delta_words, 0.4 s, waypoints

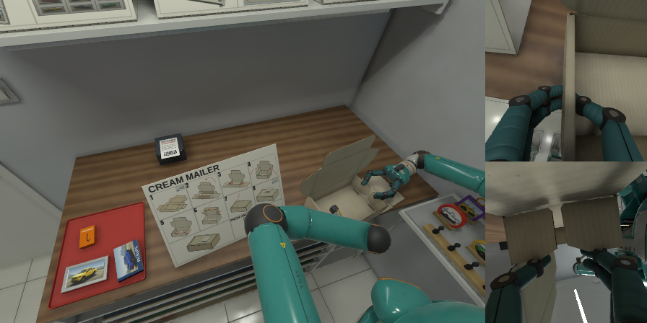R 491 686 461, -88 24 -41, 40 -12 -91, 46, tips 0 -32 145, 12 29 146, -12 34 147. L 293 739 340, -20 82 53, 91 -5 42, 3, tips 0 10 142, 12 -10 144, -12 -11 144. Base. Camera 1605, 1 76 65, 100 -1 0

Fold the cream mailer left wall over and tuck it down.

R left 14 up 11 near 7 tipaway 0 open 5t500498501i500503500m500500500 L left 3 up 1 near 1 tipnear 1 close 3t500477487i500519491m500520491 B500500500
